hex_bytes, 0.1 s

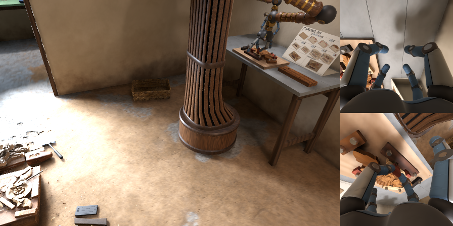R 777 701 1944, -9 97 21, -37 -23 90, 19, tips 0 -18 178, 116 0 176, 0 21 178, -115 0 177. L 965 666 2284, 0 100 0, 39 0 92, 67, tips 0 43 179, 43 0 179, 0 -44 179, -44 0 179. Base. Camera 808, 1 58 81, 100 -1 0

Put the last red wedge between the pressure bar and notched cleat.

7FA7E98217DB80F804F9F800800800800800800800800800800800800800800800800800800A7B800800800800800800800800800800800800800800800
